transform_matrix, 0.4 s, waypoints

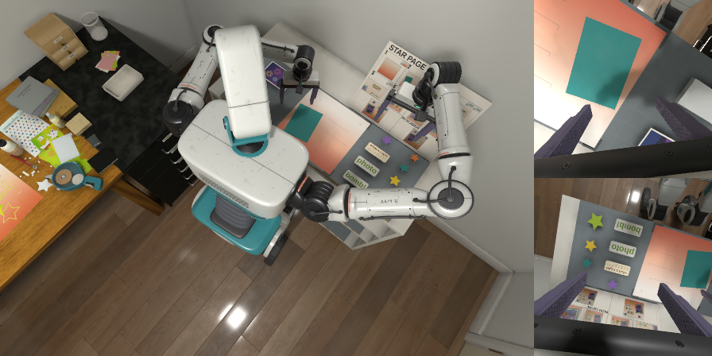R 419 -336 297, 0 0 -100, 0 100 0, 128. L 462 39 77, 0 0 -100, -53 85 0, 113. Base. Camera -201 -217 1152, 27 16 -95, 53 -85 1
right matrix: -1.000 0.001 0.000 0.419 0.001 1.000 0.002 -0.336 0.000 0.002 -1.000 0.297; gripper: 0.128
left matrix: -0.850 -0.527 0.004 0.462 -0.527 0.850 -0.002 0.039 -0.003 -0.004 -1.000 0.077; gripper: 0.113
base: 0.000 0.000 0.000

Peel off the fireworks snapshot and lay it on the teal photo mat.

left matrix: -0.499 -0.867 0.004 0.512 -0.867 0.499 -0.005 0.119 0.003 -0.006 -1.000 0.078
